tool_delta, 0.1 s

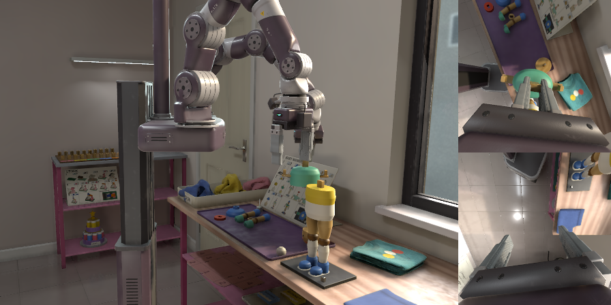R 158 165 1010, 0 100 0, 78 0 63, 94. L 278 237 1460, 1 91 41, 100 0 -4, 21. Base. Camera 606, 0 15 99, 100 -1 0

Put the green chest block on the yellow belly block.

R500500500 L482516448483500539479
